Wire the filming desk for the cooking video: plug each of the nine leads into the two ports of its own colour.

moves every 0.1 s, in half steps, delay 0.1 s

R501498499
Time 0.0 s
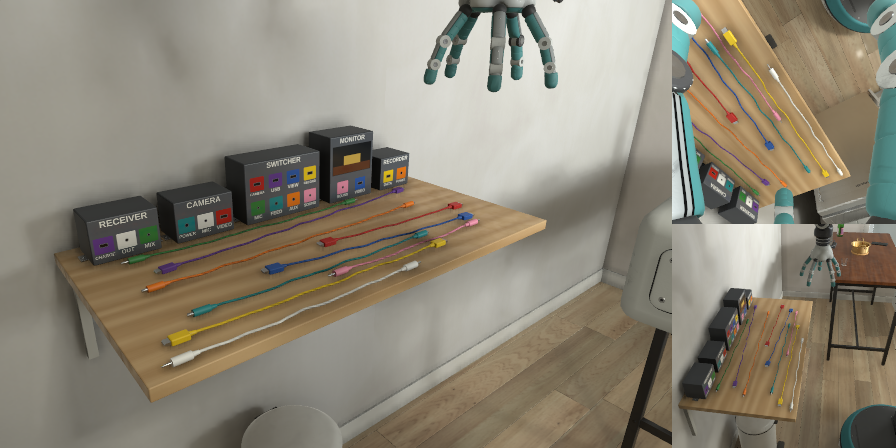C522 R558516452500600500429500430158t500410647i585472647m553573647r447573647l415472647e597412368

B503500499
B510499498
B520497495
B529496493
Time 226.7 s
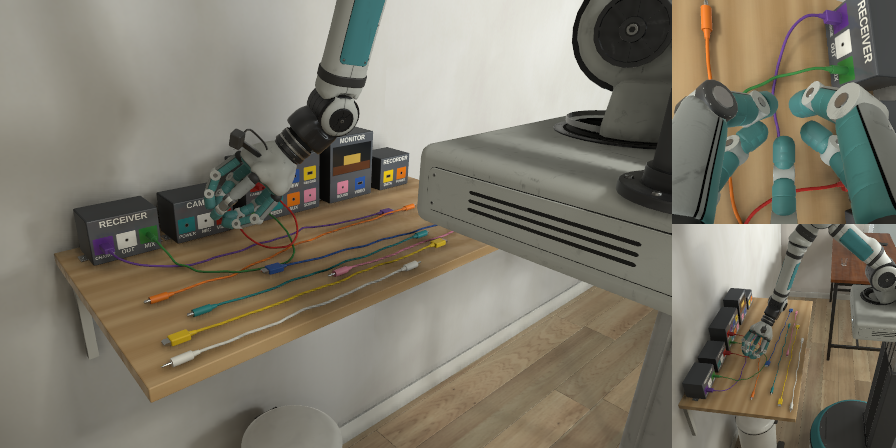C522 R452573452426567487502521598026t500479646i519493646m513517646r488517647l480494646e530439432

R473528452497456500500
R474530453499458501500
R476532457499462501500
R479532465499472501500
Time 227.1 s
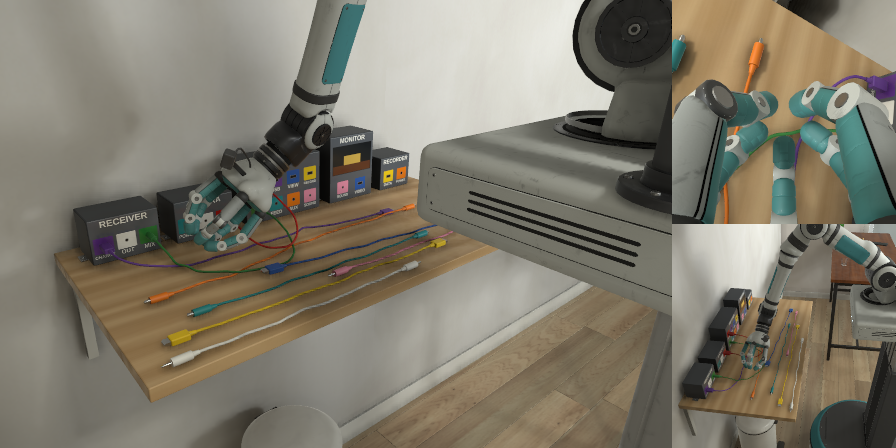C522 R446580441435566463470522593026t500479646i519493646m513517646r488517647l480494646e523448435

R483528475499480501500
R491518484
R495510491500496500500
hold
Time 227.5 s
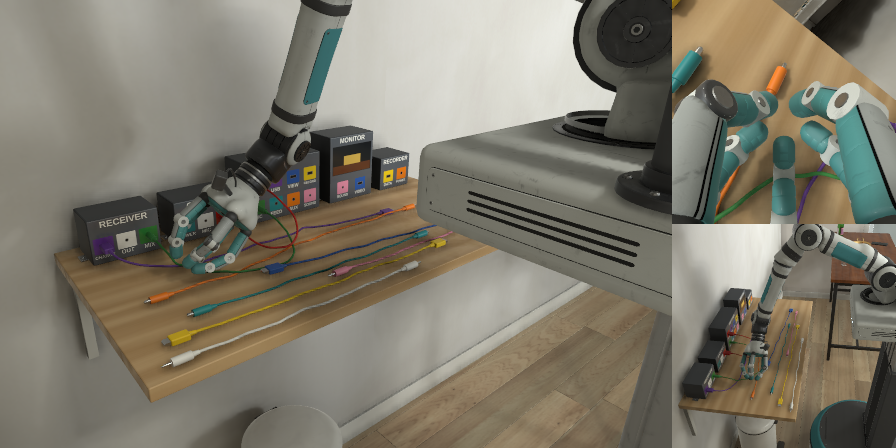C522 R442586435441565452456523587026t500479646i519493646m513517646r488517647l480494646e517455436

hold
hold
hold
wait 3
R495502491
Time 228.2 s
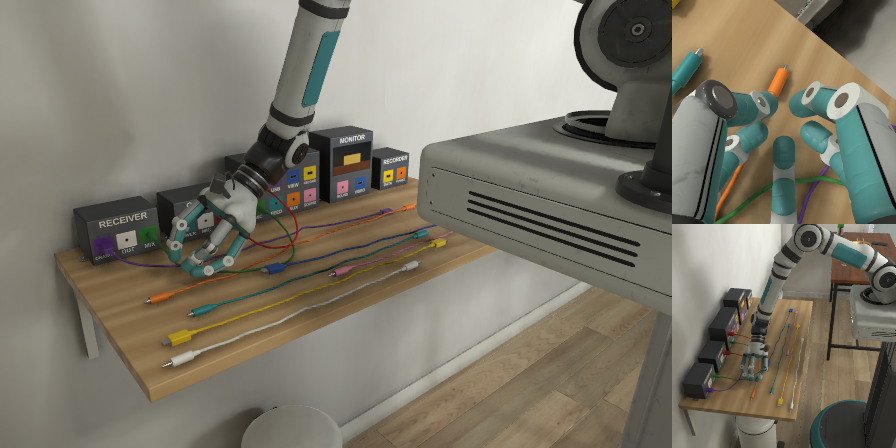C522 R441587434442566452455523586026t500479646i519493646m513517646r488517647l480494646e517456435

R487508482
R480514472
R478518469500502500500
R484520476
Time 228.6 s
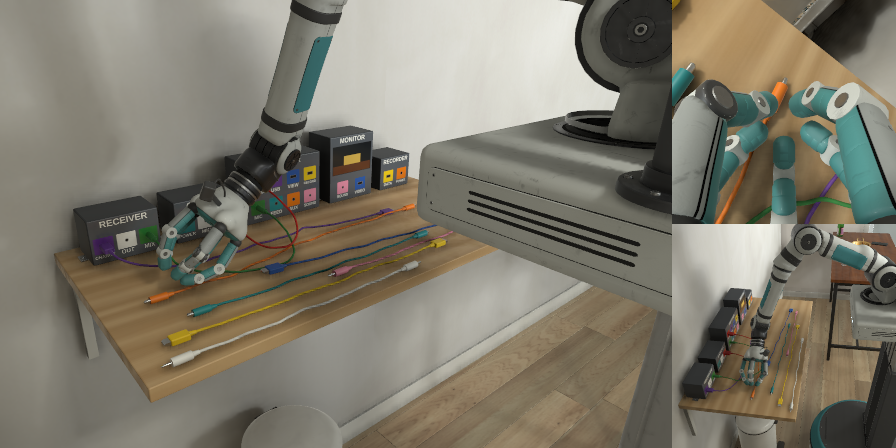C522 R438589430442566452455523586026t500479646i519493646m513517646r488517647l480494646e514457434

R494518487
R499514496
R501510499t500501500i499501500m499499500r501498500l501500500
R501506499t500505500i496502500m497497500r503496500l504501500
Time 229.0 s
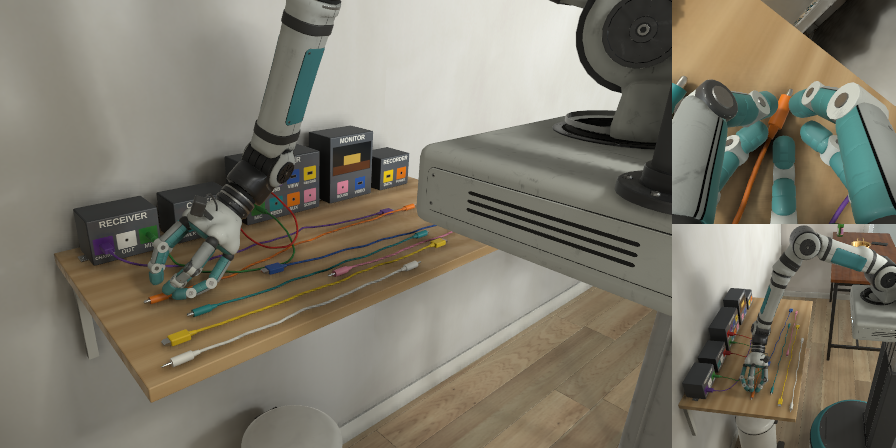C522 R436594427441566452456523587026t500479646i519493646m513517646r488516647l481493646e511461432

R503508497r503496500l504502500
Rt500505500i495502500m497496500r503496500l503502501
R501506499t500505500i495501500m498496500r502496500l503502501
R501506499t500505500i495501500m498496500r502495500l503503501
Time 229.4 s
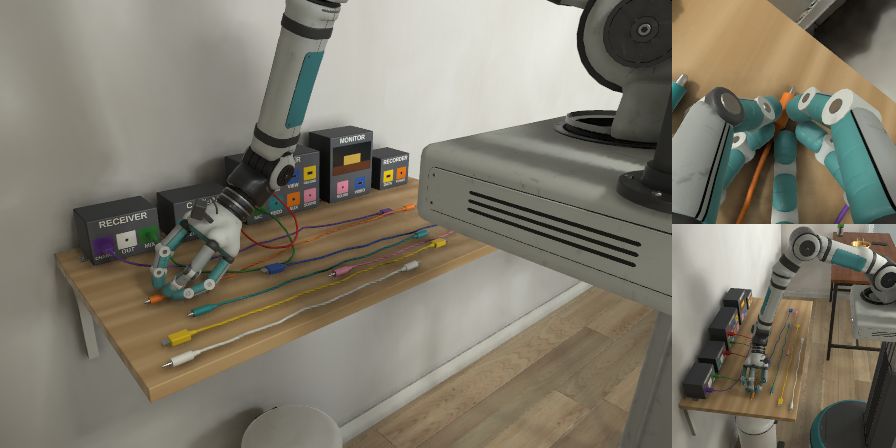C522 R436595427441566453456523587015t500484646i515495647m510514647r493512647l487494646e511462432

Rt500505500i495502500m497496500r502495500l503503500
R504504499t500505500i495502500m497496500r502495500l504504500
R501506499t500506500i494502500m496496500r502494501l504504500
Rt500507499i493502501m495495499r503492501l505504500
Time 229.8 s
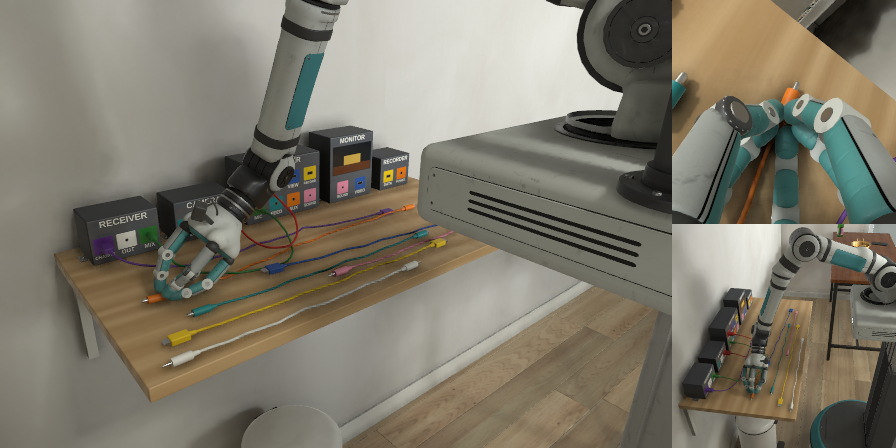C522 R436595427441566453456523587009t500488648i511497648m509511648r496510648l490494647e511463433

Rt500509498i491503501m494493500r503492500l507505502
Rt500511498i490503498m493492500r503491498l508505500
R503506497t500512498m491491498l508505498
Ri491503496m491490495l508505496
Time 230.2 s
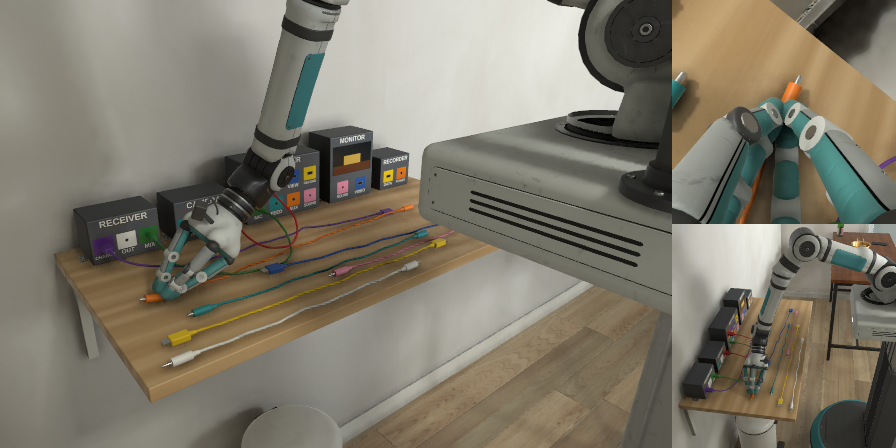C522 R436595428441565452456523587007t500488652i509497651m509510652r497508651l493495651e511463433

Rt500515493i490504495m490489493r504490495l509505495
Rt500525487i475508486m481477484r513478486l523510486
Rt500535478i461513472m472465470r521466472l537514472
Rt500536477i459513469m471463468r522465470l539514470
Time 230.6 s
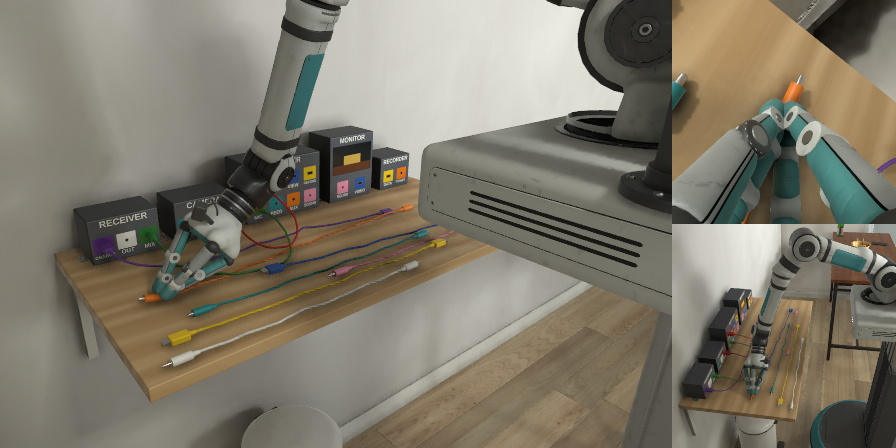C522 R436595427441565452456523587003t500490652i508497651m509508652r499506650l495498650e511463433

Rt500531481i465511476m474469474r518471477l533511477
R501502499t500526485i472510482m478475480r514476483l526509483
R501498499t500521488i478507487m482480486r510481488l520507488
R501494499t500517492i485505492m486486491r506487493l513505493
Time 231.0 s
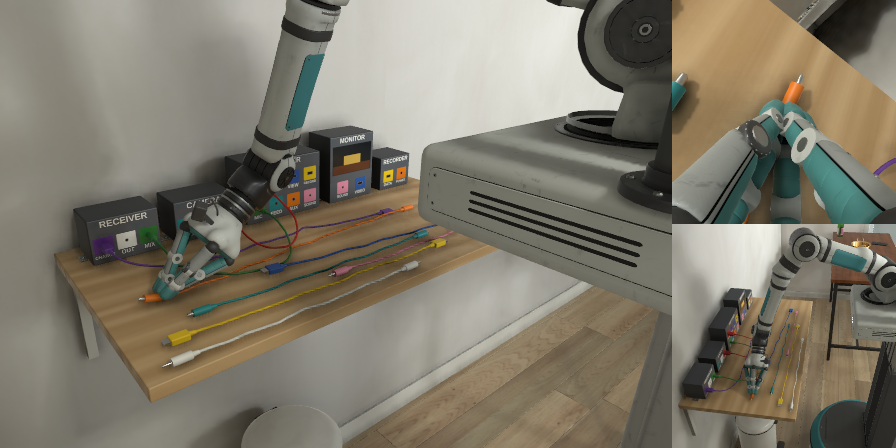C522 R436595427441565452456523587002t500490651i507498651m509508652r499506650l495498650e511463433

R503490500t500516492r506487493
R504484499t500517492i484505492m485484490r507485492l515504493
R504476499t500519491i482506491m485483489r508484491l517505491
R504468499t500519490i481506490m484481488r509482490l519506490
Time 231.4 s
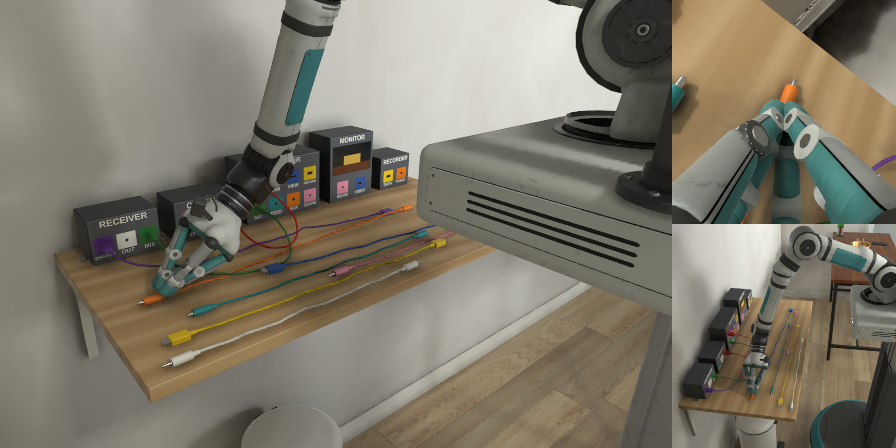C522 R436593427441566453456523587004t500490652i507498651m509509652r498507650l493498651e511461432

R503466500t500521489i480507489m483480487r510482489l521507488
R503476500t500508496i496501498m493494497r500495498l504501498
Rt500505495r501495498
Ri496502498m494494496l503501498
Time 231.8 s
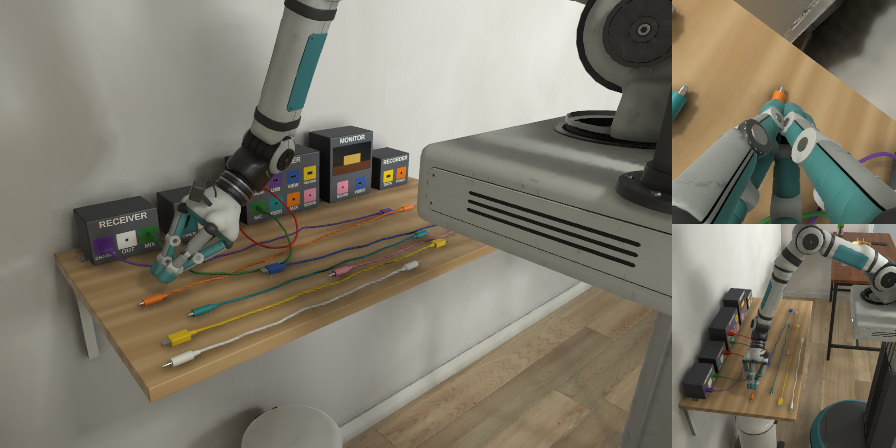C522 R436588427441566453456523587005t500489652i507497651m509509652r498507650l493497651e513456431

Rl503502498
Rt500509495i495504497m493492495r503494497l505503497
Rt500510495i493505496m493491495r505493496l506504497
hold
Ri493505496r506493496
Rt500509495i492505496r506493495l505504497
Rm494491495l504504496
Rm494491495
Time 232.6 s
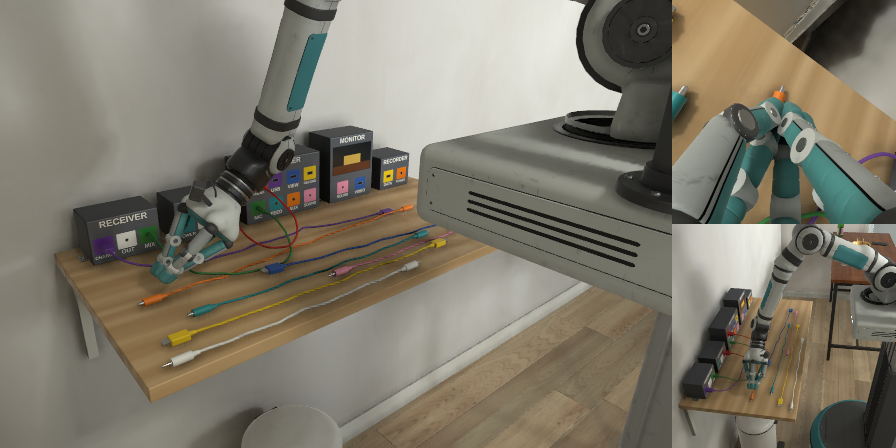C522 R436588427441566453456523587005t500487650i507497650m509508652r498507650l493497651e513456431

Ri491505495m494491494r507493494l505504495
Rt500510495i490506495m494490494r507493495
Rt500509495
hold
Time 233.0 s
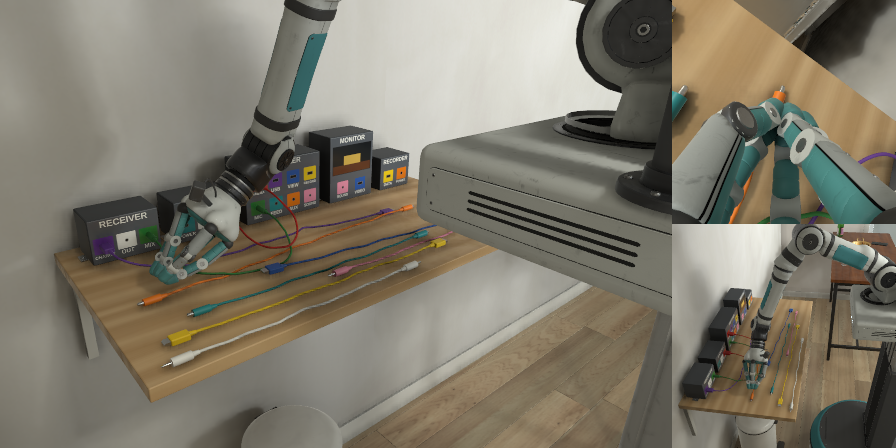C522 R436588427441566453456523587005t500488650i506497650m510508652r498507650l491497650e513456431

R504496504500498500500t500507495i492505495m493490494r507492495l506503496
R508496509500496500500t500501497i498503498m497495496r503497498l499501499
R509496513500496500500t500492498i508500498m504503496r497505498l489498499
R510496518500494500500t500487498i518497499m507508494r491513499l484496497
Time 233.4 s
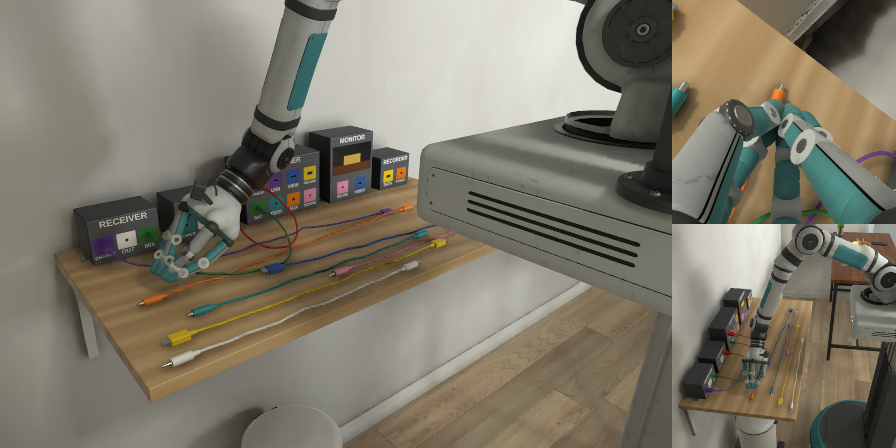C522 R436587428442566452455523586007t500488648i506498650m511509652r498508650l490497649e514457432

R512496519500494500500i514498497r494509497
R513496518500494500500t500494500i512499498m505505498r494507498l491497499
R511498512t500499500i505499499m501503500l497499500
R507498507500498500500t500501500i502499499r497501499l501499500
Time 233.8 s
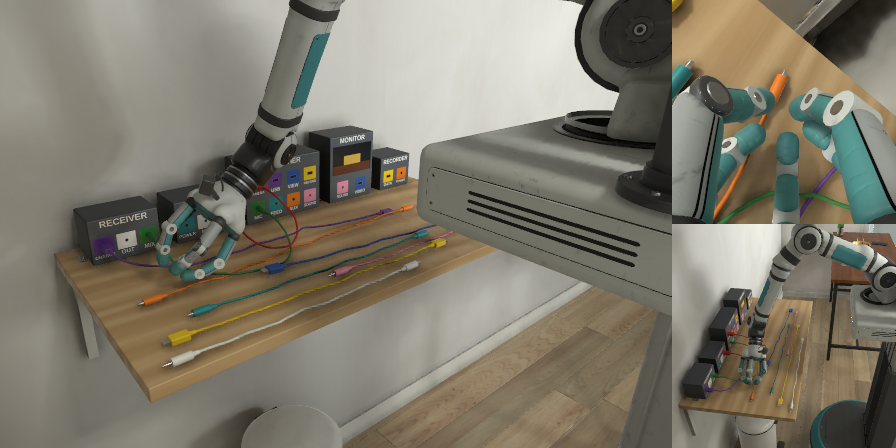C522 R438587432444566449451524584028t500475647i518497647m517515646r492516647l476494646e515457434

R504498504t500502500i501498500m498501500l502500500
Rm498501500l502500500
Rm498500500l502500500
Rt500501500i500499500m498500500r499500500
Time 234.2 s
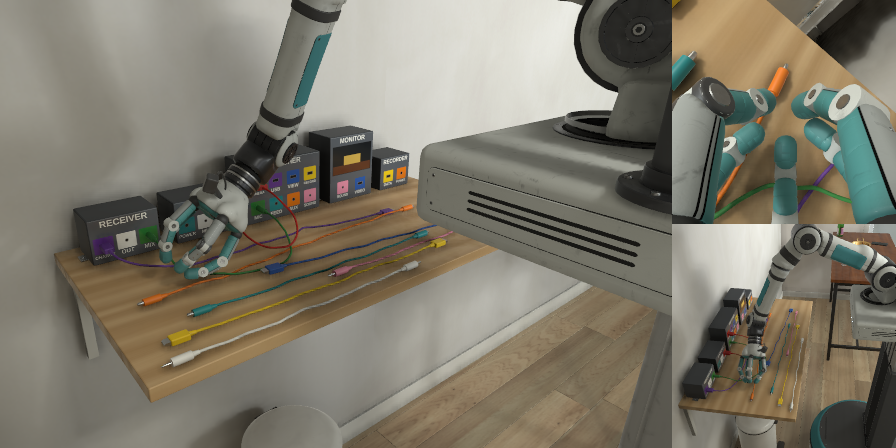C522 R439587433445566449450524584028t500477647i520495647m515517647r489517646l478494647e515458435

hold
R502498496t500501500l501500500
R495504488m499500500
R489508478501498501500
R482514468t500501500i500499500m499500500r499500500l501500500
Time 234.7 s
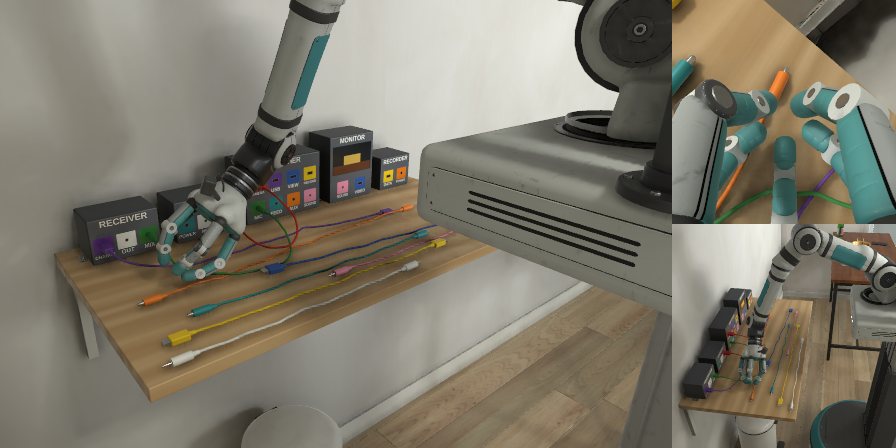C522 R438588432445566449450524584027t500478647i520494647m514517647r489517646l479494646e515458435

R482516468m499500500
R487518477499500501500
R495518488
R499514496
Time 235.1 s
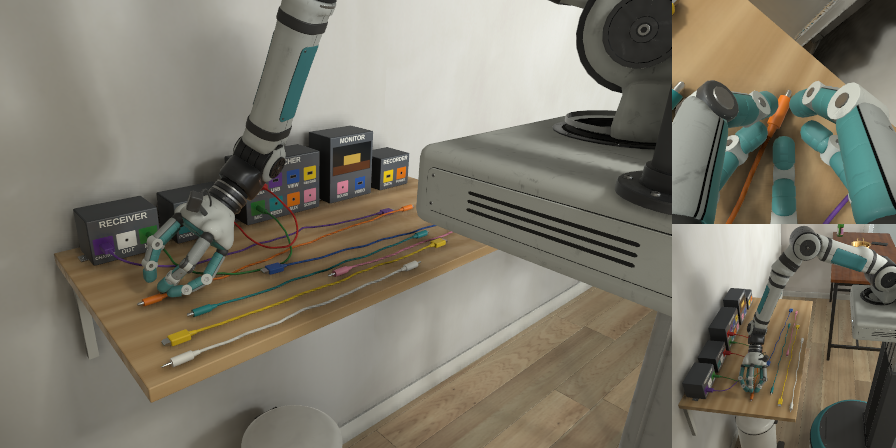C522 R434592426445565448449523583026t500479647i520493647m513517647r488517647l480494646e511461432

R501510499t500503500i498501500m499498500r501498500l502501500
R503508500t500505500i495502500m497496500r503496500l504501500
R501508499t500505500l503502500
R501508499t500505500i495502500m497496500r501496501l503502501
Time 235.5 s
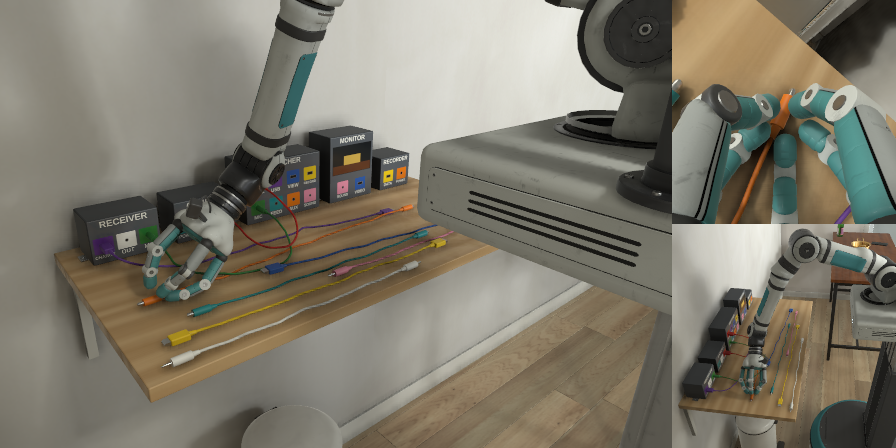C522 R434594426445565448450523583019t500483647i517494647m511515647r491514646l484493646e510464432

R503506497t500505500i495502500m497496500r501496501l502503501
R503506497t500505500i495502500m497496500r501496501l502503501
R503506497t500504500i495501500m497496500r501496500l503503501
R503506497t500507496i491503495m494492495r504492495l507505496
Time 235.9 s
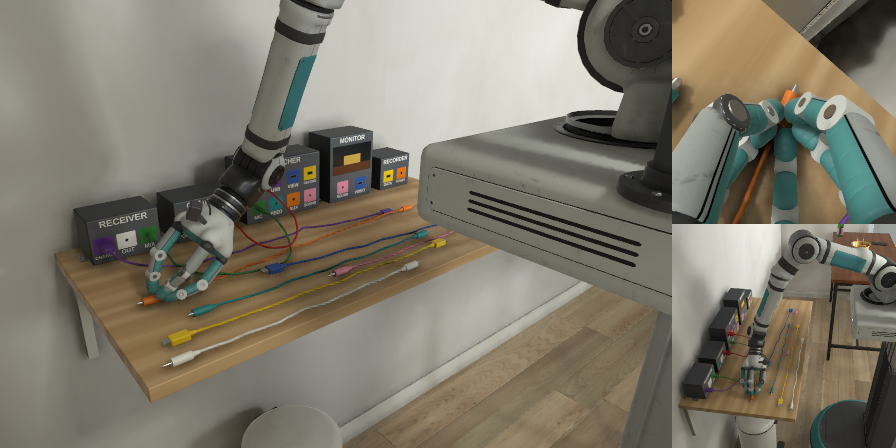C522 R434595426445566448450523583010t500487647i512496647m509511647r494511647l489494646e510464432

R503506497t500518489i476507484m485480484r513480484l521510485
Rt500502499i498500499m498498499r499498500l501503500
Rt500501500r498498501l500503501
Ri501500501
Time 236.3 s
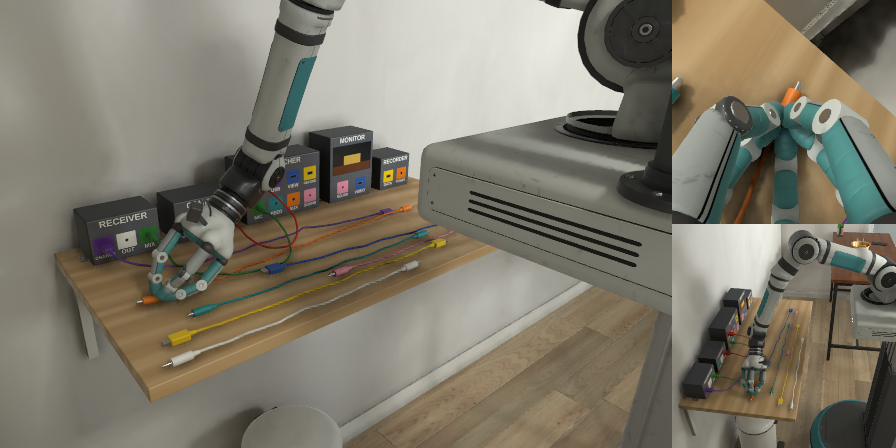C522 R434595426445565448450523583007t500488647i509497646m508509647r496509646l491495646e510465432

Rr498497500l500504500
Rm497498499l500505500
Rr497497500
R500500497l500506500
R500494497r497496500
R503486497l501506499
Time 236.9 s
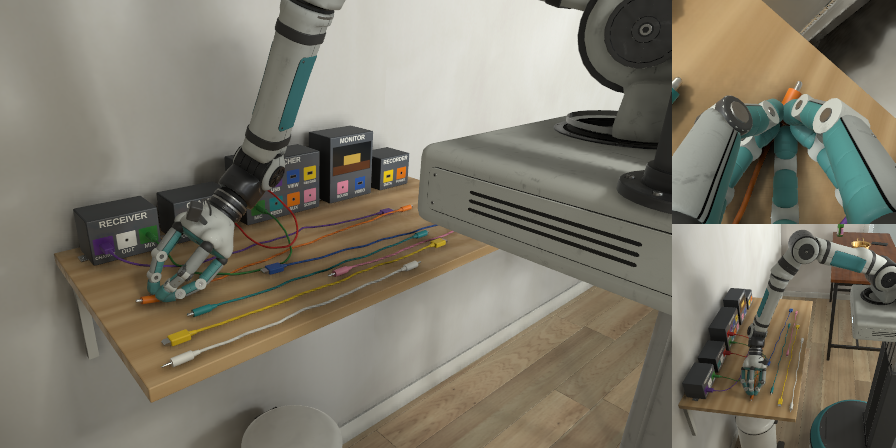C522 R434595426445565448450523583008t500487648i511496647m508510648r495510648l490495648e510465432

R504480499r498495499l502506498
R504472499r499494498
R503470500r500494497l504506497
R503472500r500493497l505506497
